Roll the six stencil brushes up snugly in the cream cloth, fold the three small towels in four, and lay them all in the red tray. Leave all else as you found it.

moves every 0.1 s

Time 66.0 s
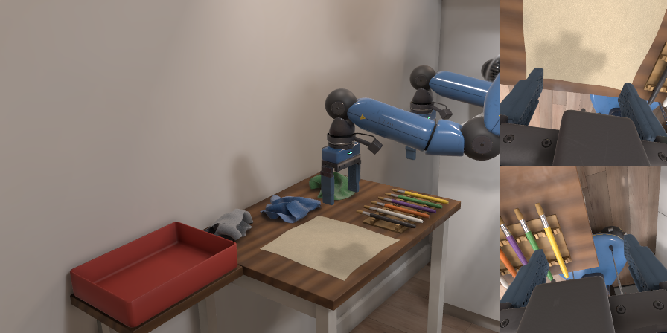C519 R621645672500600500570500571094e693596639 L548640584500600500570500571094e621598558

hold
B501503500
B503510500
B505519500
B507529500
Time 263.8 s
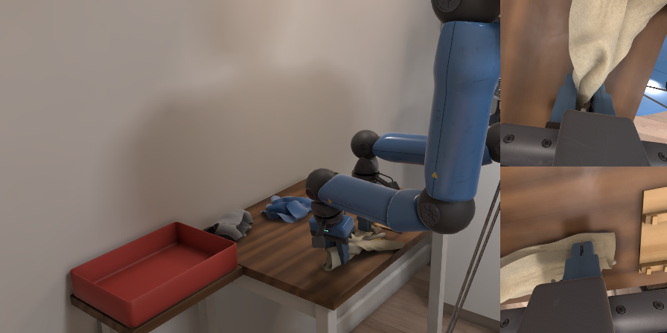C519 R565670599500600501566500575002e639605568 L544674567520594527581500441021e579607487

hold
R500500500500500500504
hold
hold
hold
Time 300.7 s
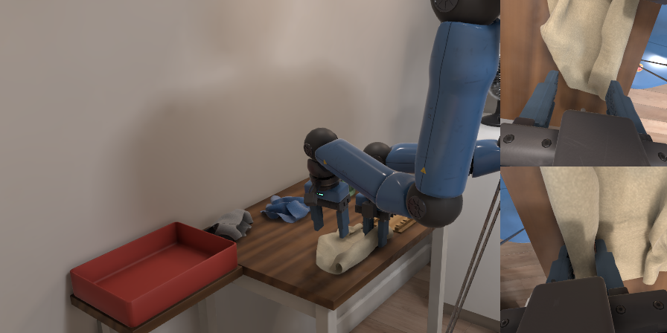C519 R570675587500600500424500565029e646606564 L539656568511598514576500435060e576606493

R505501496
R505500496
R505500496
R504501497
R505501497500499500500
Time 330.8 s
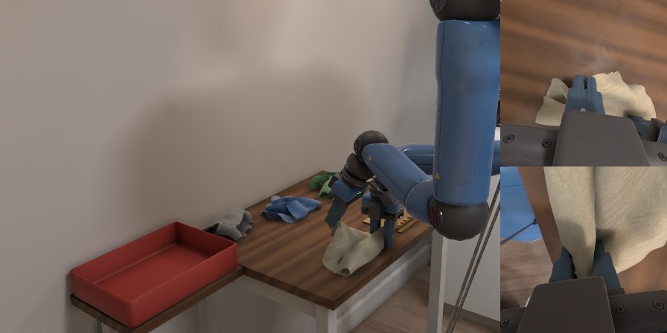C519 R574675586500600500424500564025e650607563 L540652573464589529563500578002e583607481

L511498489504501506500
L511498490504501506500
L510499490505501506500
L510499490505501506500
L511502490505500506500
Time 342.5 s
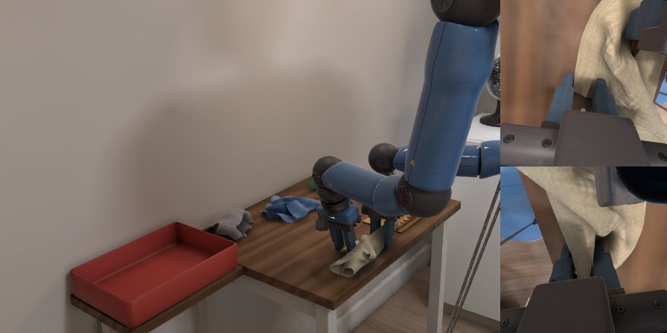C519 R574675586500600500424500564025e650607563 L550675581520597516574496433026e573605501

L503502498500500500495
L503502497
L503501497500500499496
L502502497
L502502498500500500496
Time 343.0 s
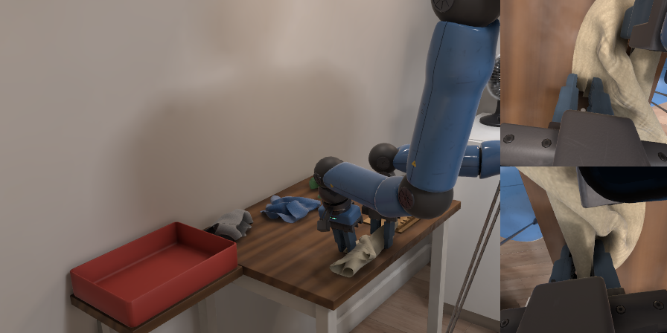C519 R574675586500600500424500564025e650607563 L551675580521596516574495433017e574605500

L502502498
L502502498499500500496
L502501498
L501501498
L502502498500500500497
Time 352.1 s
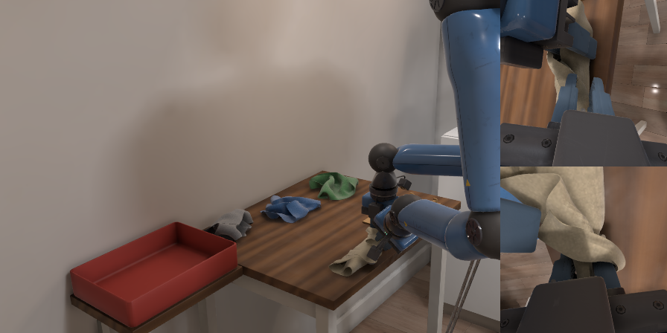C519 R574675586500600500424500564025e650607563 L571664569496566575557563447018e588601451

L501494493500500500504
L500493494
L499494494499500499510
L496495496496499497500
L494494498493499494505
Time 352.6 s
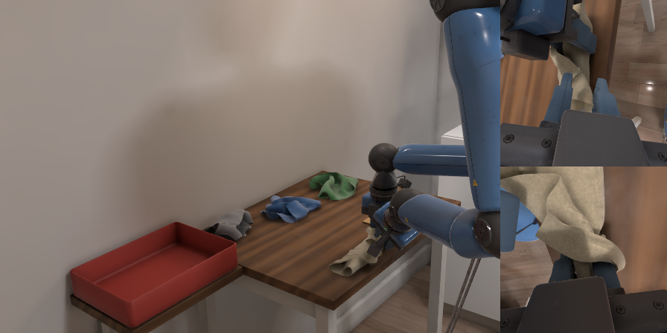C519 R574675585500600500424500564025e650607563 L570661566497569572559559445033e590599448

L492494499491499493500
L491494499491499493506
L491494499491499493500
L491494499490499493506
L490494499490499493500
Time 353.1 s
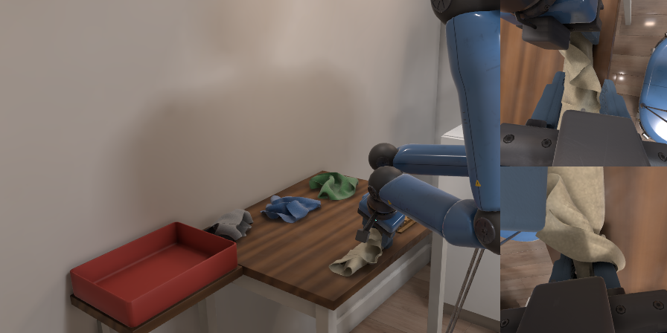C519 R574675586500600500424500564025e650607563 L566658565507581559567540437045e593602456

L490496500491499493509
L491498500492500494500
L492499500492500494508
L492500500491500494500
L492500500491500494509
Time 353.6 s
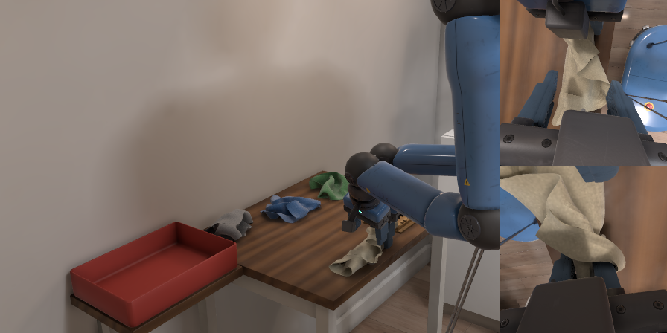C519 R574675586500600500424500564025e650607563 L561657565517588545571521433069e591605468

L492500500492499495500
L493500500492499495509
L492500500492500494500
L493500500492500495500
L496500500495500497500
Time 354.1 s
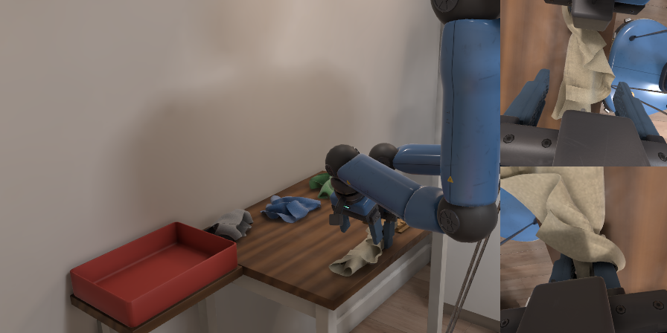C519 R574675586500600500424500564025e650607563 L557657565524591533573505432080e585607478

hold
hold
hold
L500503501499500501496
L500507503497499502492
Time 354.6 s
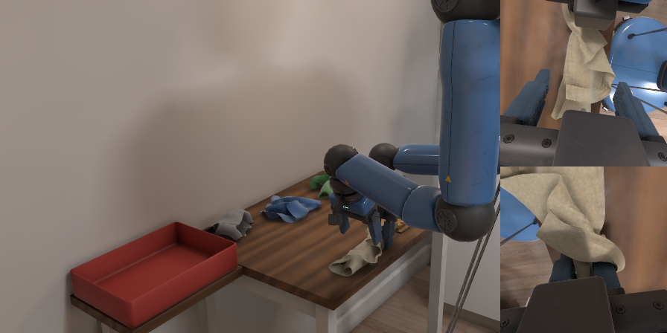C519 R574675586500600500424500564025e650607563 L557658565524592531573503432080e585607479

L500509504496499502500
L500509504496499501488
L500509503496499501500
L500508502497500502500
L500508501498500501500
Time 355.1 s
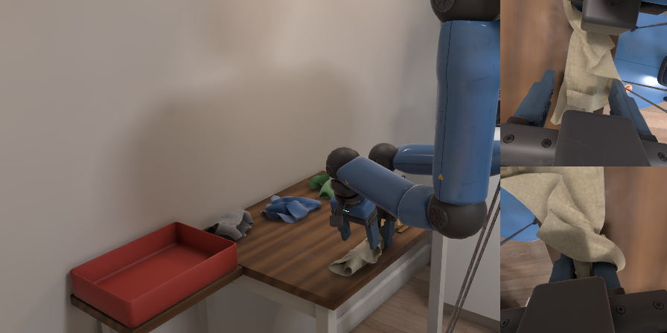C519 R574675586500600500424500564025e650607563 L557663567522594525574501432068e583607482

L500508500
L500508500
L500508500
L500508501500500501500
L500508500
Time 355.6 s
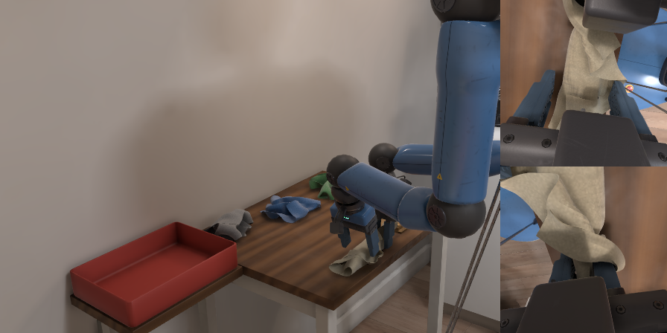C519 R574675586500600500424500564025e650607563 L557668567521595524574501432068e582607483

L500507500
L500507500499500500500
L500508500
L500508500500500501497
L500508500
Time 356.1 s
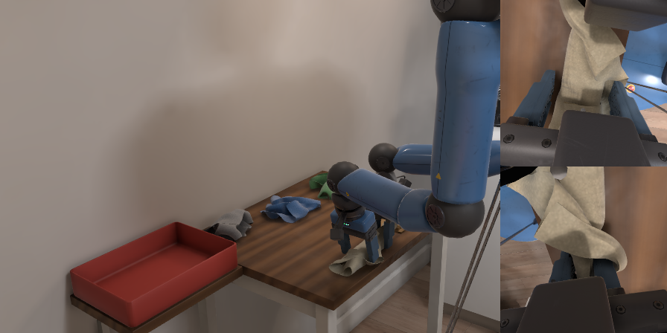C519 R574675586500600500424500564025e650607563 L557672567520595523574501433068e582607483

L501507500
hold
L500501500
hold
hold
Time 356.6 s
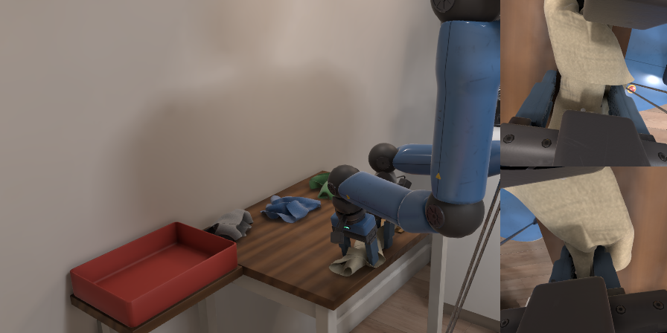C519 R574675586500600500424500564025e650607563 L557674567520595523574501433065e582607483

hold
hold
L500500500499500500497
hold
L500500500500500500500
hold
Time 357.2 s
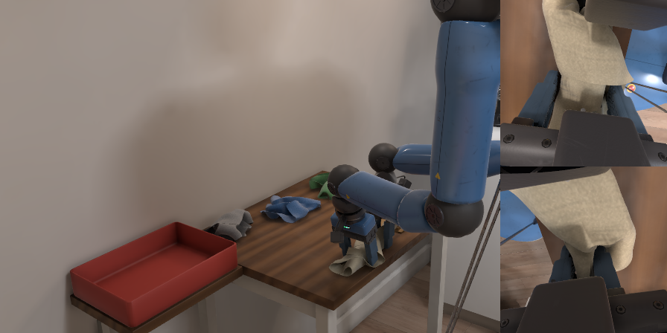C519 R574675586500600500424500564025e650607563 L557674567520595523574500433062e582607484

L500499500500500500497
hold
L500500500500500500497
L500500500
L500500500500500500497
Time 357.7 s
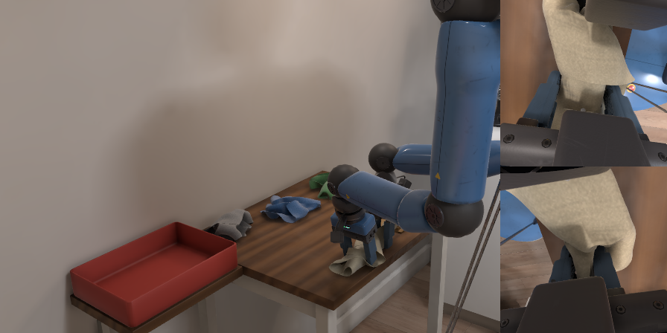C519 R574675586500600500424500564025e650607563 L557674567520595523574500433053e582607484

hold
L500500500500500500497
hold
hold
L501500500500500500497
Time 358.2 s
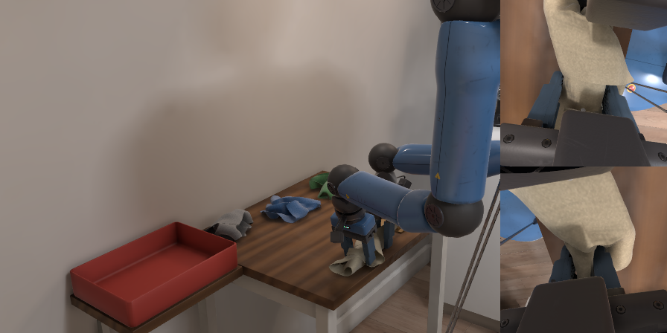C519 R574675586500600500423500564025e650607563 L557674567520595523574500433047e582607484

hold
hold
L500499500500500500497
hold
hold
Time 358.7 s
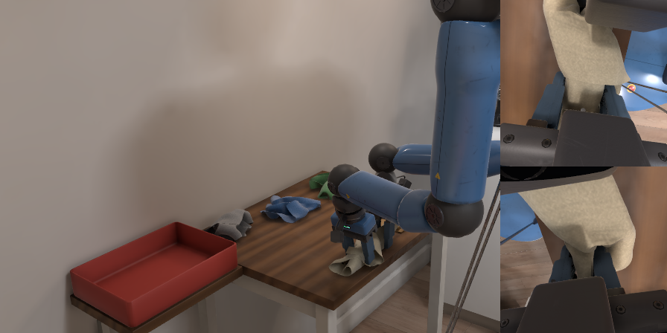C519 R574675586500600500423500564025e650607563 L557674567520595523574500433044e582607484

hold
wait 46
L500500499500500500497
L500500499500500500508
L500500500
hold
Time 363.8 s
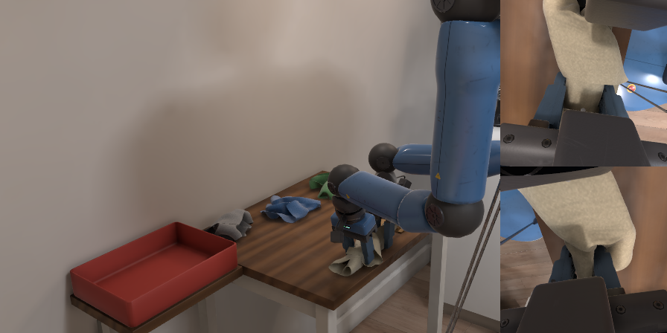C519 R574675586500600500423500564025e650607563 L557674567520595523574501433042e582607484

L500500500500500500497
hold
hold
L500500500500500500508
hold
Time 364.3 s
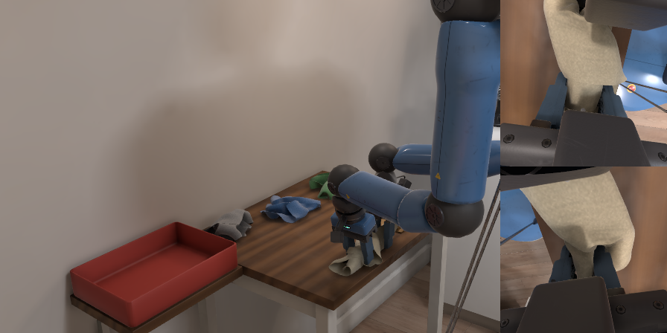C519 R574675586500600500424500564025e650607563 L557674567520595523574501432040e582607484

hold
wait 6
L500500500500500500497
L500500500500500500508
hold
hold
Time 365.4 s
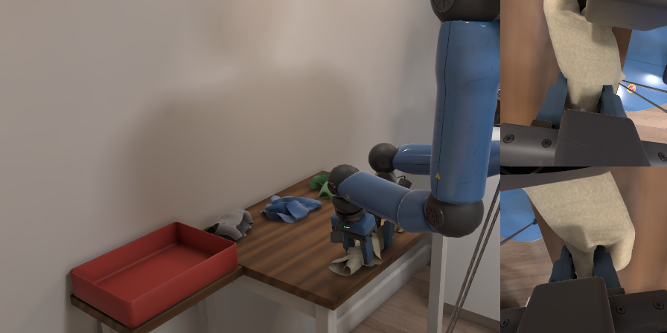C519 R574675586500600500424500564025e650607563 L557674567520595523574501433039e582607484

L500500500500500500497
hold
hold
L500500500500500500508
L500500500500500500508
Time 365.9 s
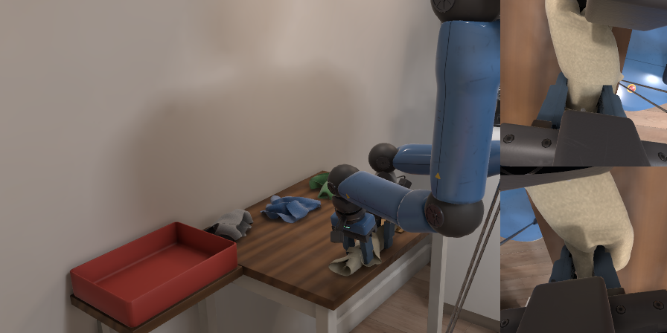C519 R574675586500600500424500565025e650607563 L557674567520595523574501433038e582607484

hold
hold
hold
hold
hold
R500500500500500500503
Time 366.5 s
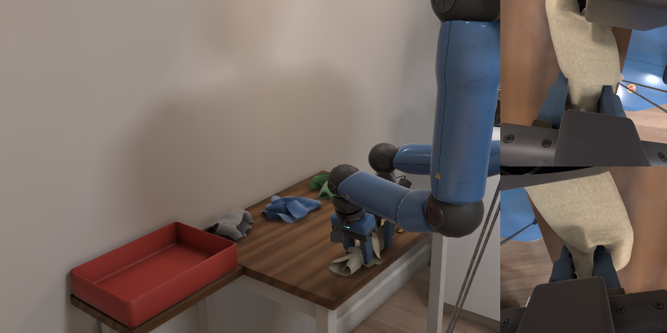C519 R574675586500600500424500565025e650607563 L557674567520595523574501433038e582607484

hold
R500500500500500500505
hold
L500500500500500500497
hold
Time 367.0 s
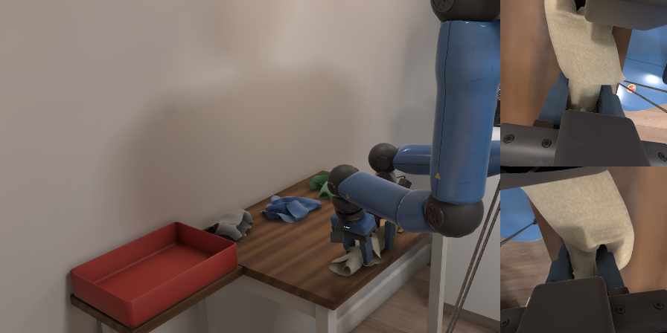C519 R574675586500600500424500565030e650607563 L557674567520595523574500433036e582607484

R500500500500500500503
L501500500500500500508
R500499500
R500497500 L500500500
R500496500
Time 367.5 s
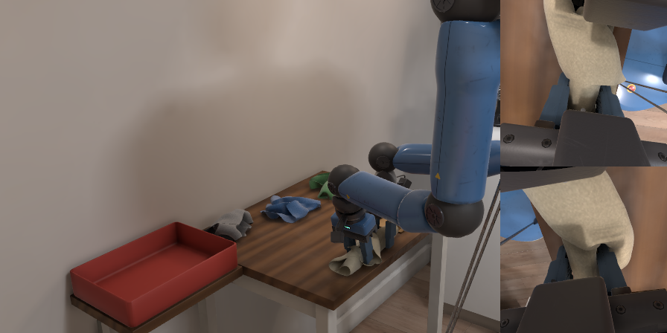C519 R574675586500600500424500565033e650607563 L557674567520595523574500432034e582607484

hold
hold
R500499500
R500493500
R501487500
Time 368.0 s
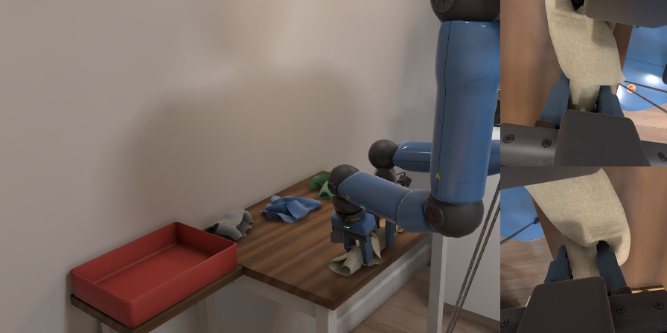C519 R574672586500600500424500565033e650607563 L557674567520595523574500433034e582607484

R501487500
R501489500500500500503
R501489501499500500500
R501488502499500501500
R501487502499500501500
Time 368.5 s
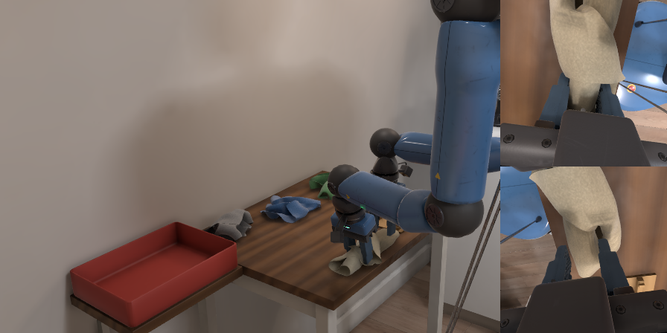C519 R574666586499600499424500565036e651607563 L557674567520595523574500433034e582607484

R502486501499500501500
R502486501
R502488502499500501509
R502490502498501501500
R501491501498501501508
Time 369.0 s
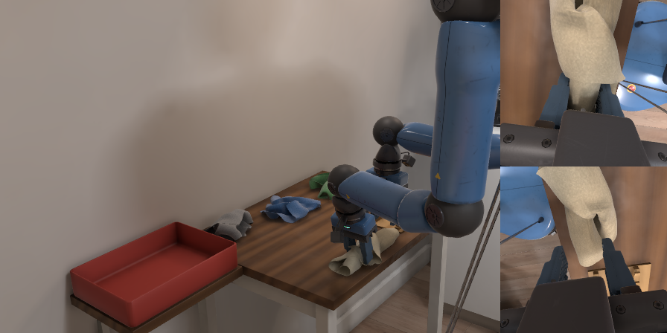C519 R575660587497600497424500565045e652607562 L557674567520595523574501433034e582607484

R501492500
R501493500499500501509
R501492501499501501500
R501492501499501501508
R501494500498501501500
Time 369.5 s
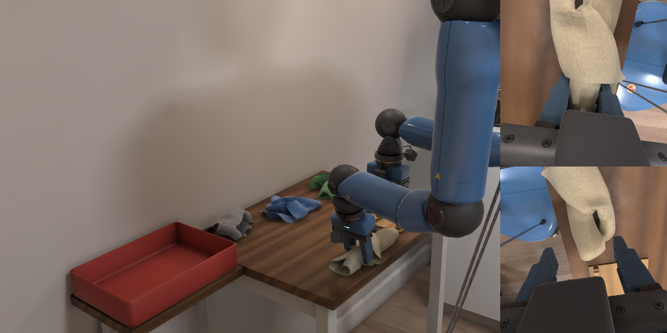C519 R576655587495600495425500566070e653607562 L557674567520595523574500433034e582607484

R501495500
R500497501
hold
R500499500
hold
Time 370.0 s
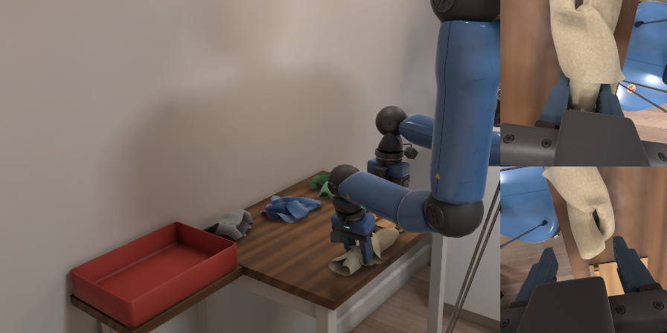C519 R576654587495600494425500566070e653607562 L557674567520595523574500433034e582607484

R501500499501499501500
R504502495505498505500
R507503490510497508500
R509504488512496510500
R509504488512495510503
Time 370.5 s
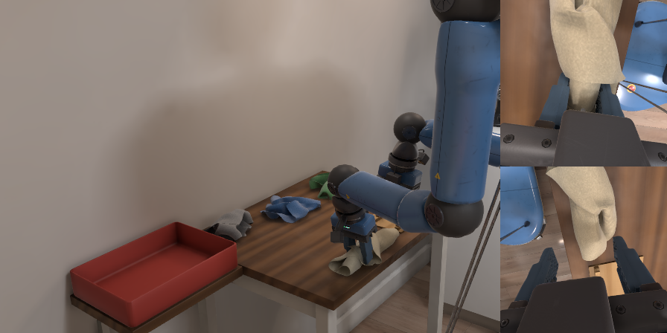C519 R579655583483598508423481561070e664607559 L557674567520595523574500432034e582607484

R508505488512495510500
R506506489512495511500
R502508488510494512500
R499510485508493513500
R498511484507493513500
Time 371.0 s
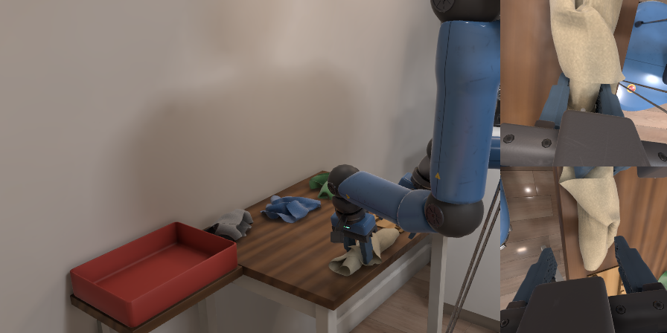C519 R580660576460589523424454546073e682603559 L557674567520595523574500433034e582607484

R497512483507493513500
R496512484507492513500
R495511485507493513500
R495510488504495508500
R495509490501498503500
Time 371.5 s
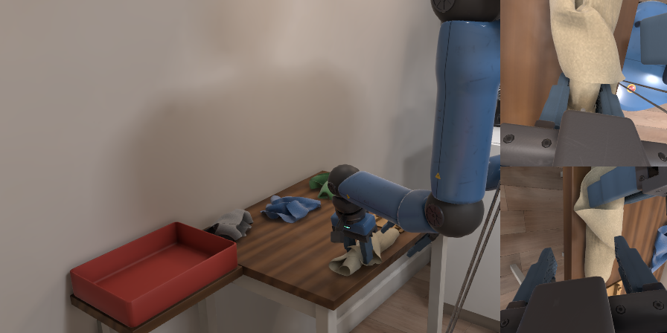C519 R578666568441576526431435532073e689601566 L557674567520595523574501433034e582607484

R494509492
R494509493
R495509493
R496507494
R497504496
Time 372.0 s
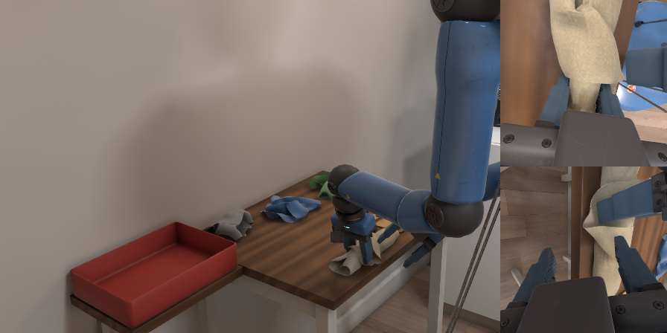C519 R575670565441576527431435532073e685602567 L557674567520595523574500433034e582607484

hold
hold
hold
R503491507499502497496
R506483513498505495493
R506481514497506494500
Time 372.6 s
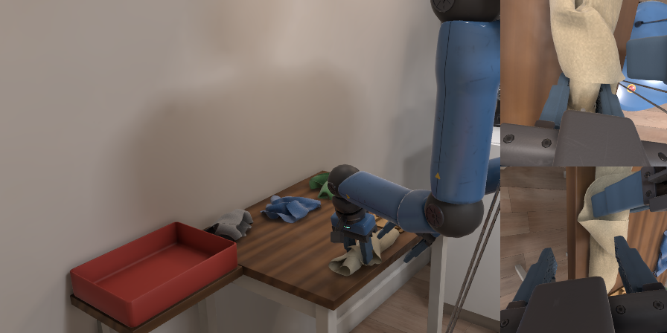C519 R576667567445579527430438535073e686602566 L557674567520595523574500433034e582607484

R504483514497506494492
R500486514495506492500
R497489513493505490500
R494491513492505490500
R493491513491506490500
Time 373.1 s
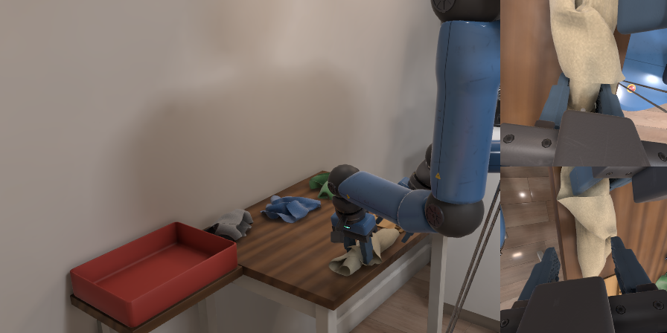C519 R576660575461589523425455549065e679604560 L557674567520595523574501433034e582607484

R493491513491506489500
R493492513491505489496
R493493513491505489500
R492492513491506490495
R492493513492506490500
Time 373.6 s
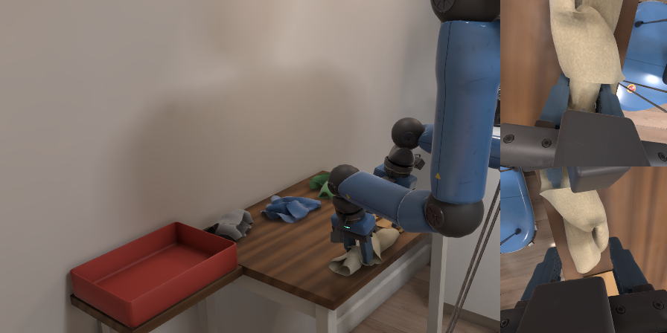C519 R572655582481598509425480563060e661607560 L557674567520595523574501433034e582607484

R492495512491505489500
R491499511490503489500
R490503510488501489500
R490506509487500488500
R489506508488500488500
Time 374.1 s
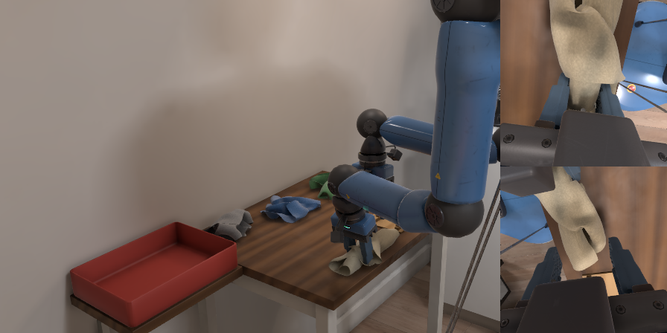C519 R567656588502599489427509567060e640605567 L557674567520595523574501433034e582607484

R489506508488500489500
R489507508487501489500
R489508508487501489500
R490507508489500489500
R494504505493500493500
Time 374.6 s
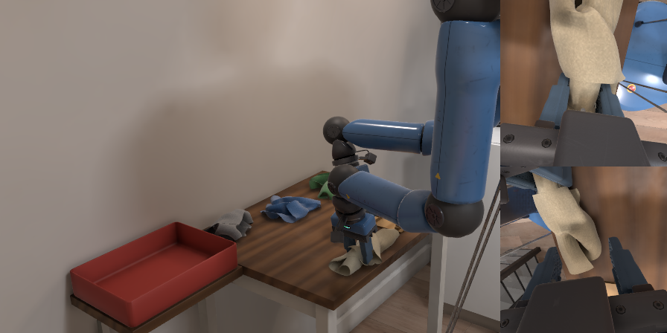C519 R561660592523591466432540562060e619597578 L557674567520595523574501433034e582607484

hold
hold
hold
hold
hold
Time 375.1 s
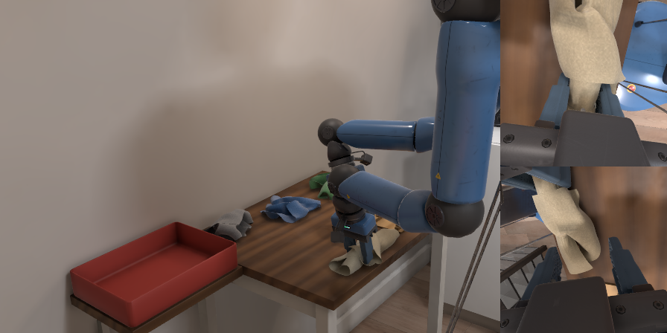C519 R561660593525590464433543561060e617595580 L557674567520595523574501433034e582607484

hold
hold
hold
hold
R496503495501500507493
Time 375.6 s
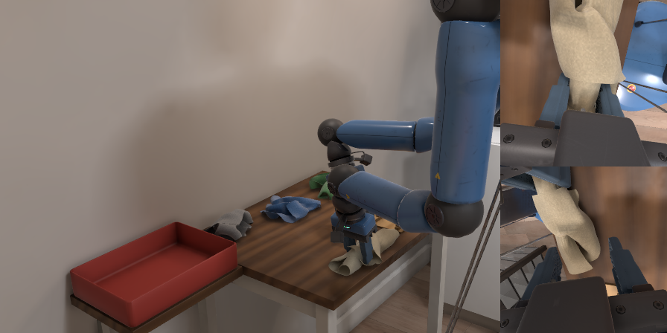C519 R561660593525590464433543561060e618595580 L557674567520595523574500433034e582607484

R492506490501500514486
R491506488501501516500
R491506489502501516480
R491506489502501517500
R492505490502500516500
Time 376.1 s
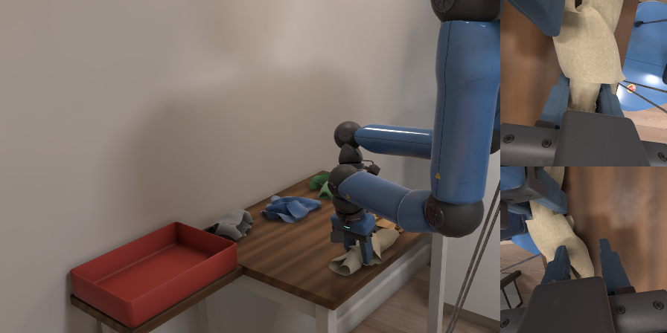C519 R556663587498594467425520563038e630602573 L557674567520595523574500433034e582607484

R495505493502500512500
R498506495502500507500
R499507496503500506500
R499507497503500506500
R499506497503500505500
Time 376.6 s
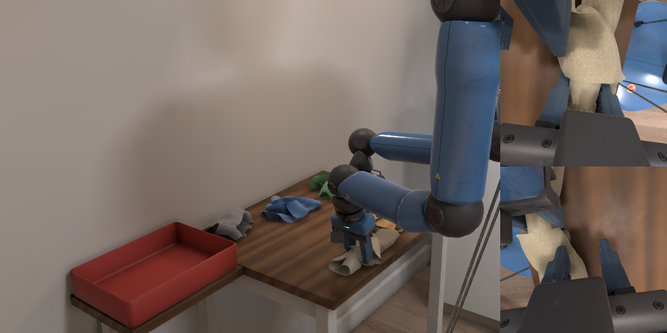C519 R554667584482594471423505563038e638604569 L557674567520595523574500433034e582607484

R499506497503501505500
R500506498
R500506500
R499505501
R500506500
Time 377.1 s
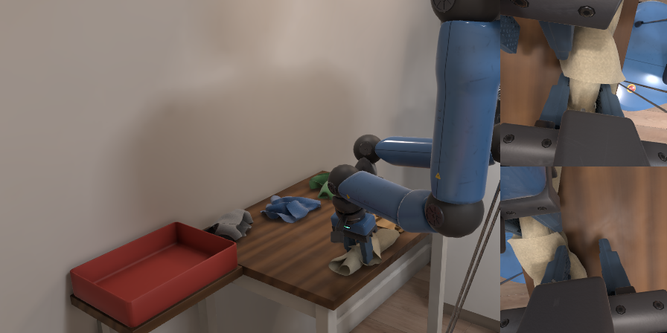C519 R554670583478594474423500564038e640605568 L557674567520595523574501433034e582607484

R500505500
R500505500
R500505500
R500505500
R500505500
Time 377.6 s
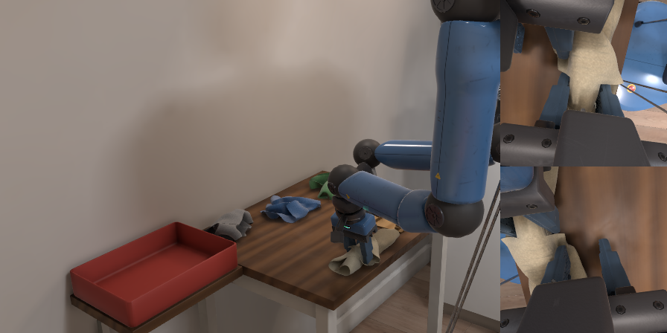C519 R554673583478594474423500564038e640605568 L557674567520595523574500433034e582607484

R500505500
R500503500
hold
hold
hold
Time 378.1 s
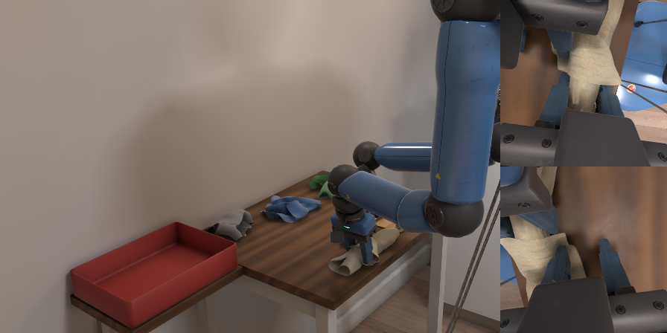C519 R554674583478594474423500564038e639605568 L557674567520595523574500432034e582607484

hold
hold
hold
R500501499
R500501499500499500500
